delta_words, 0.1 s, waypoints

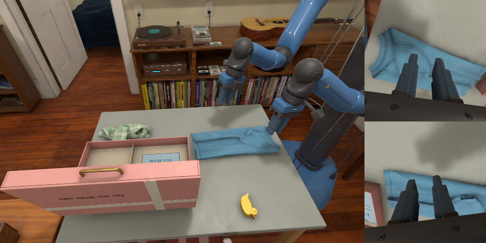R 165 531 699, -19 98 -8, 91 21 35, 24. L 314 525 522, -20 98 -8, -91 -21 -36, 25. Base. Camera 662, -1 68 74, 100 2 0

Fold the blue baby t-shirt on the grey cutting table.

R left 1 down 1 tipaway 0 L left 1 down 1 tipaway 0 B517553458
